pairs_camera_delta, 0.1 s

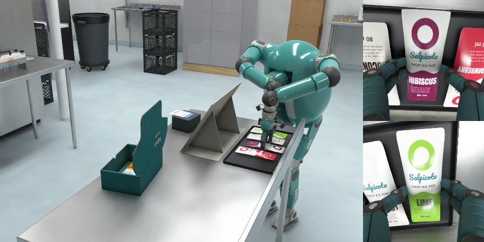R 453 56 1956, -1 93 37, 51 -31 80, 56, tips 0 -36 145, 12 37 146, -12 37 147. L 398 117 1806, -1 93 38, -45 33 -83, 56, tips 0 36 145, 12 -36 146, -12 -36 147. Base. Camera 797, 1 -93 -37

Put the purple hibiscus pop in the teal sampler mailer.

R: position x=+0 y=-8 z=-3 grip=-15 thumb thumb_x=+0 thumb_y=+9 thumb_z=-2 index index_x=+0 index_y=-8 index_z=-1 middle middle_x=+0 middle_y=-8 middle_z=-1 | L: position x=+0 y=-8 z=-3 rotation rx=-0.1 ry=+0.0 rz=+0.1 grip=-15 thumb thumb_x=+0 thumb_y=-8 thumb_z=-2 index index_x=+0 index_y=+7 index_z=-1 middle middle_x=+0 middle_y=+8 middle_z=-1 | base forward=+0 left=+0 turn_left=+0.0
